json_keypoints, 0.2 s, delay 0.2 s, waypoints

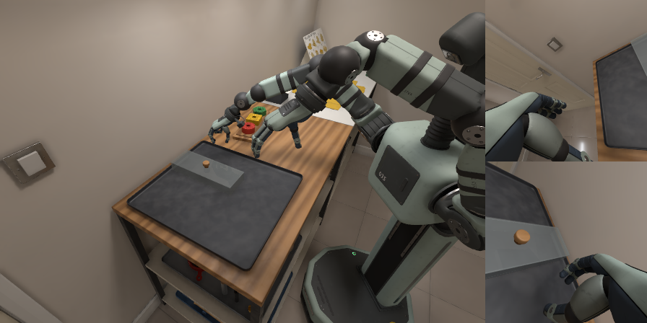R 631 -398 959, 0 0 -100, 98 -22 0, 41, tips 13 13 104, 20 67 105, 5 66 105, -8 34 56. L 520 40 1224, 0 0 -100, -100 0 0, 81, tips 13 10 103, 18 -89 104, 3 -89 105, -11 -90 102. Base. Camera 662 479 1547, -11 -77 -63, -99 15 0
{"right": {"points": [630.7, -398.6, 1078.9, 600.7, -391.7, 958.9, 660.5, -404.9, 958.8], "thumb": [12.6, 12.6, 104.4], "index": [19.9, 66.5, 105.4], "middle": [5.3, 66.4, 105.2], "ring": [-8.2, 33.8, 55.7]}, "left": {"points": [519.8, 39.9, 1343.8, 469.2, 40.2, 1223.9, 569.8, 40.2, 1223.7], "thumb": [12.6, 10.3, 103.3], "index": [17.7, -89.0, 104.3], "middle": [3.3, -89.5, 105.3], "ring": [-10.6, -90.1, 102.1]}, "base": [0.0, 0.0, 0.000]}

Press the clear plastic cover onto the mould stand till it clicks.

{"right": {"points": [683.6, -325.7, 1075.0, 654.3, -320.1, 954.8, 714.6, -330.5, 955.2], "thumb": [12.7, 12.3, 104.4], "index": [19.9, 66.1, 105.6], "middle": [5.4, 65.8, 105.1], "ring": [-8.2, 33.1, 55.7]}, "left": {"points": [519.5, 39.8, 1343.8, 469.1, 39.9, 1223.9, 569.7, 39.9, 1223.8]}, "base": [-0.2, -0.1, 0.000]}
